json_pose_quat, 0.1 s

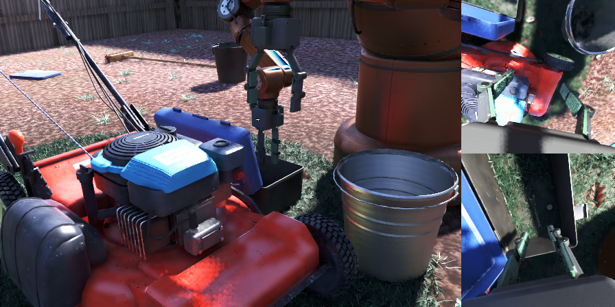R 465 -262 159, 0 0 -100, -100 -1 0, 50. L 722 -25 451, 8 1 -100, 0 100 1, 114. Camera 1437 575 714, -64 -67 -38, -71 70 -5
{"right": {"position": [0.465, -0.262, 0.159], "rotation": [0.001, -0.709, 0.705, 0.000], "gripper": 0.050}, "left": {"position": [0.722, -0.025, 0.451], "rotation": [0.041, 0.002, 0.999, 0.003], "gripper": 0.114}}

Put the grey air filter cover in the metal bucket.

{"right": {"position": [0.465, -0.262, 0.196], "rotation": [-0.001, -0.709, 0.705, 0.001]}, "left": {"position": [0.783, -0.065, 0.441], "rotation": [0.064, 0.001, 0.998, -0.002]}}
